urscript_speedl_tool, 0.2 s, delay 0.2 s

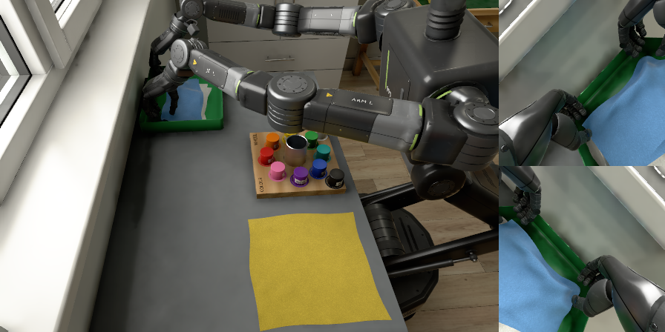R -264 633 999, 0 100 0, -95 0 -31, 28, tips 15 25 124, 21 68 125, 4 68 125, -13 68 122, -28 68 109. L -243 633 797, 0 100 0, 99 0 -16, 27, tips 15 -26 124, 21 -68 125, 4 -67 125, -12 -65 122, -27 -68 109. Base. Camera 687, 0 74 67, 100 0 0

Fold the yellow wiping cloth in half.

speedl(in_tool([0.007, -0.021, -0.058, 0.00, 0.00, 0.00]), a=5) # right
rq_move(173) # right
set_thumb([0.000, -0.011, 0.000]) # right
set_index([0.000, 0.012, -0.001]) # right
set_middle([0.001, 0.006, 0.000]) # right
set_ring([0.000, 0.011, 0.000]) # right
set_little([0.000, 0.009, 0.001]) # right
speedl(in_tool([-0.002, 0.014, -0.059, 0.00, 0.00, 0.00]), a=5) # left
rq_move(175) # left
set_thumb([0.000, 0.011, 0.001]) # left
set_index([0.000, -0.006, 0.001]) # left
set_middle([0.000, -0.006, -0.001]) # left
set_ring([0.000, -0.008, 0.000]) # left
set_little([0.000, -0.009, 0.001]) # left
set_base([0.000, 0.000, 0.00])
